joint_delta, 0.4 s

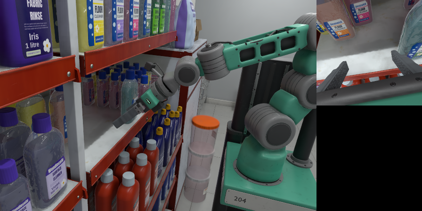R joints 68 -34 26 123 15 18 9, 155 -455 73, 3 -73 -68, -100 -5 0, 104. Torso joints 541. Camera 824 -152 406, -89 -25 -37, -30 95 6

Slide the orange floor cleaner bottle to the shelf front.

R364636548383651341597506
